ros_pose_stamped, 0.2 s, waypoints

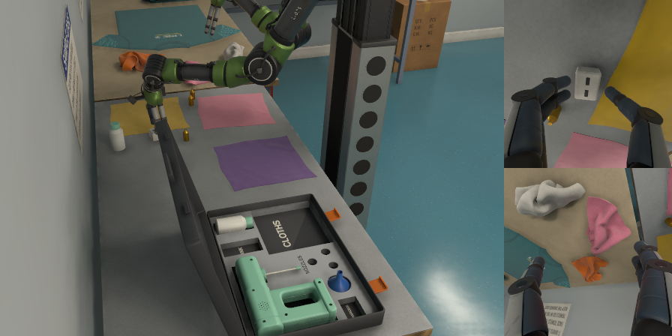R 278 -549 243, 18 -29 -94, 36 91 -21, 126, tips 0 -75 146, 12 74 147, -12 74 147. L 554 -87 50, 0 0 -100, 28 -96 0, 49, tips 0 34 145, 12 -33 147, -12 -33 147. Base. Camera 563 1454 884, -18 -81 -56, -98 22 0
right_pose: {position: {x: 0.2780, y: -0.5494, z: 0.2426}, orientation: {x: 0.169, y: 0.971, z: -0.127, w: 0.115}}
right_gripper: {position: 0.1261}
right_thumb: {thumb_x: 0.0000, thumb_y: -0.0749, thumb_z: 0.1456}
right_index: {index_x: 0.0115, index_y: 0.0736, index_z: 0.1467}
right_middle: {middle_x: -0.0115, middle_y: 0.0737, middle_z: 0.1467}
left_pose: {position: {x: 0.5544, y: -0.0867, z: 0.0502}, orientation: {x: -0.990, y: -0.140, z: 0.000, w: 0.001}}
left_gripper: {position: 0.0495}
left_thumb: {thumb_x: 0.0000, thumb_y: 0.0336, thumb_z: 0.1454}
left_index: {index_x: 0.0115, index_y: -0.0328, index_z: 0.1467}
left_middle: {middle_x: -0.0115, middle_y: -0.0332, middle_z: 0.1467}
base: {forward: 0.0000, left: 0.0000, turn_left: 0.000}

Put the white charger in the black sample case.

left_pose: {position: {x: 0.5523, y: -0.0870, z: 0.0404}, orientation: {x: -0.991, y: -0.136, z: 0.002, w: -0.002}}
left_gripper: {position: 0.0487}
left_thumb: {thumb_x: 0.0000, thumb_y: 0.0335, thumb_z: 0.1454}
left_index: {index_x: 0.0115, index_y: -0.0323, index_z: 0.1467}
left_middle: {middle_x: -0.0115, middle_y: -0.0330, middle_z: 0.1467}
